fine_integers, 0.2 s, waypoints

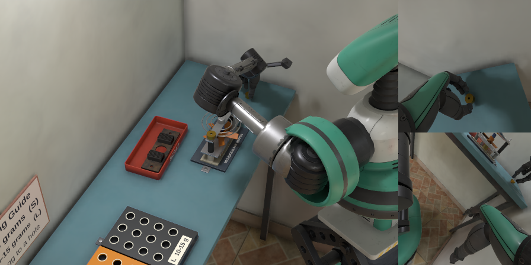R 262 -200 693, 0 0 -100, 70 71 0, 96, tips 15 -12 123, 21 106 124, 4 106 125, -12 107 122, -28 104 102. L 593 -62 834, 0 0 -100, -87 50 0, 29, tips 15 -25 124, 23 -69 125, 6 -69 125, -10 -40 66, -22 -39 59. Base. Camera -554 938 2123, 59 -41 -70, -57 -82 0
26178,-19985,69336,11959,28997,-36,9600,1500,-1205,12306,2110,10566,12424,401,10634,12532,-1249,10670,12162,-2810,10438,10221,59331,-6168,83362,-15686,27187,15,2886,1487,-2486,12418,2345,-6866,12522,634,-6877,12528,-1006,-4035,6560,-2175,-3941,5915,0,0,0

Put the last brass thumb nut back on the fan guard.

26082,-20050,69270,12112,28905,-24,9600,1492,-1201,12307,2112,10562,12425,393,10631,12533,-1256,10666,12164,-2816,10434,10224,59445,-6004,81762,-15702,27186,-1,581,1490,-3515,12417,2344,-5837,12523,634,-6377,12528,-1013,-3987,6613,-2101,-3894,5926,-19,3,-2
